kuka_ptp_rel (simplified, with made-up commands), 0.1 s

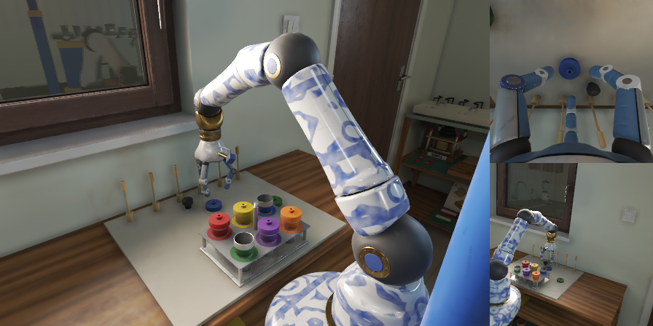R joints -1 35 -5 84 4 63 -66, 580 -20 90, -2 1 -100, 48 87 0, 62, tips 0 -39 147, 34 20 147, -34 19 147. Torso joints 430. Base. Camera -76 410 522, 69 -59 -42, -65 -76 0

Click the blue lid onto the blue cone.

PTP_REL {A1 -1.02, A2 1.01, A3 -1.61, A4 0.49, A5 1.29, A6 -1.33, A7 -0.97}
GRIP(61.9)
